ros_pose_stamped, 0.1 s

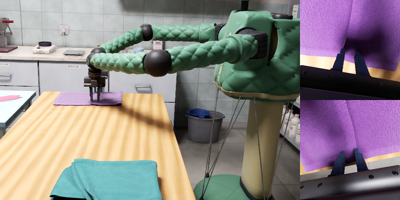R 858 -121 831, 0 0 -100, 100 -3 0, 25. L 863 69 830, 0 0 -100, -100 3 0, 25. Base. Camera 728 1926 1375, -8 -96 -28, -100 8 4
right_pose: {position: {x: 0.8581, y: -0.1205, z: 0.8306}, orientation: {x: 0.717, y: 0.697, z: 0.000, w: 0.001}}
right_gripper: {position: 0.0246}
left_pose: {position: {x: 0.8632, y: 0.0692, z: 0.8301}, orientation: {x: 0.695, y: -0.719, z: -0.002, w: 0.002}}
left_gripper: {position: 0.0248}
base: {forward: 0.0000, left: 0.0000, turn_left: 0.000}

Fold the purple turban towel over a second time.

right_pose: {position: {x: 0.8615, y: -0.1205, z: 0.8469}, orientation: {x: 0.717, y: 0.697, z: 0.000, w: 0.001}}
right_gripper: {position: 0.0276}
left_pose: {position: {x: 0.8666, y: 0.0692, z: 0.8454}, orientation: {x: 0.695, y: -0.719, z: -0.001, w: 0.002}}
left_gripper: {position: 0.0278}
